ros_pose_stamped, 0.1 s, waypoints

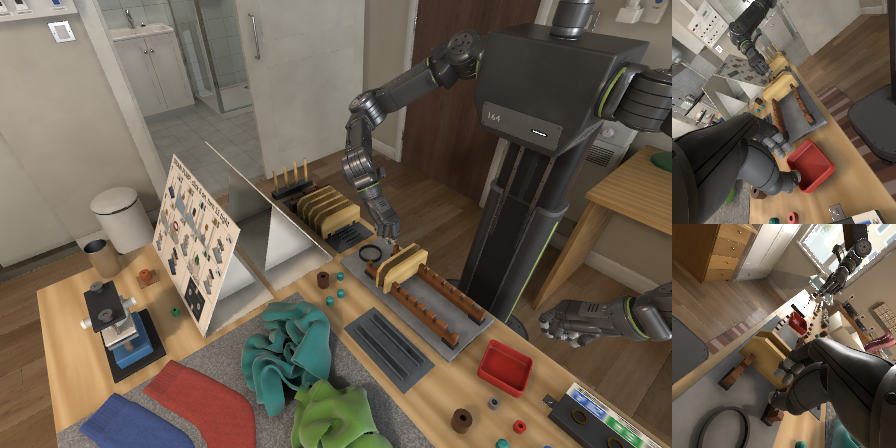R 403 -105 115, 3 3 -100, -5 100 3, 17, tips 13 24 105, 20 54 106, 5 54 105, -8 35 52, -18 34 48. L 375 329 160, 1 0 -100, -21 98 0, 24, tips 13 -21 104, 20 -58 106, 5 -57 105, -8 -34 55, -18 -32 50. Base. Camera 907 366 734, -45 -62 -65, -80 60 -2
right_pose: {position: {x: 0.4035, y: -0.1046, z: 0.1149}, orientation: {x: -0.024, y: 0.999, z: 0.014, w: 0.018}}
right_gripper: {position: 0.0174}
right_thumb: {thumb_x: 0.0126, thumb_y: 0.0240, thumb_z: 0.1047}
right_index: {index_x: 0.0202, index_y: 0.0541, index_z: 0.1057}
right_middle: {middle_x: 0.0048, middle_y: 0.0540, middle_z: 0.1055}
right_ring: {ring_x: -0.0084, ring_y: 0.0346, ring_z: 0.0525}
right_little: {little_x: -0.0184, little_y: 0.0337, little_z: 0.0484}
left_pose: {position: {x: 0.3752, y: 0.3289, z: 0.1604}, orientation: {x: -0.104, y: 0.995, z: 0.001, w: 0.005}}
left_gripper: {position: 0.0241}
left_thumb: {thumb_x: 0.0127, thumb_y: -0.0209, thumb_z: 0.1039}
left_index: {index_x: 0.0196, index_y: -0.0578, index_z: 0.1055}
left_middle: {middle_x: 0.0054, middle_y: -0.0574, middle_z: 0.1051}
left_ring: {ring_x: -0.0080, ring_y: -0.0338, ring_z: 0.0551}
left_little: {little_x: -0.0176, little_y: -0.0324, little_z: 0.0501}
base: {forward: 0.0000, left: 0.0000, turn_left: 0.000}

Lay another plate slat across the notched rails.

right_pose: {position: {x: 0.4016, y: -0.1682, z: 0.1160}, orientation: {x: -0.029, y: 0.999, z: 0.018, w: 0.015}}
right_gripper: {position: 0.0176}
right_thumb: {thumb_x: 0.0126, thumb_y: 0.0241, thumb_z: 0.1047}
right_middle: {middle_x: 0.0042, middle_y: 0.0538, middle_z: 0.1055}
right_ring: {ring_x: -0.0084, ring_y: 0.0343, ring_z: 0.0542}
right_little: {little_x: -0.0184, little_y: 0.0336, little_z: 0.0491}
left_pose: {position: {x: 0.3755, y: 0.3289, z: 0.1603}, orientation: {x: -0.111, y: 0.994, z: 0.000, w: 0.005}}
left_gripper: {position: 0.0245}
left_thumb: {thumb_x: 0.0126, thumb_y: -0.0207, thumb_z: 0.1040}
left_middle: {middle_x: 0.0054, middle_y: -0.0573, middle_z: 0.1051}
left_little: {little_x: -0.0174, little_y: -0.0323, little_z: 0.0501}
base: {forward: -0.0001, left: -0.0001, turn_left: 0.000}
